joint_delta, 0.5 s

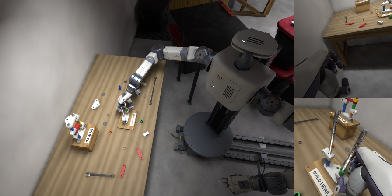R joints 39 62 -38 102 54 -56 55, 609 -334 72, 14 34 -93, 96 -27 5, 18, tips 17 24 106, 17 70 108, 6 44 74, -10 40 64, -21 39 59. L joints 67 95 -71 119 112 -47 -2, 430 338 139, -11 -33 -94, -92 39 -3, 16, tips 18 -26 107, 17 -68 108, 6 -44 74, -10 -40 66, -21 -39 59. Torso joints 607. Base. Camera 833 285 1157, -30 -47 -83, -81 59 -4

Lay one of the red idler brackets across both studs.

R466567528584495480585501t500500500i501500500m500500500r500500502l500500500 L500501500500501500499499t500500500i501500500m500500499r500500500l500500500 B500500500
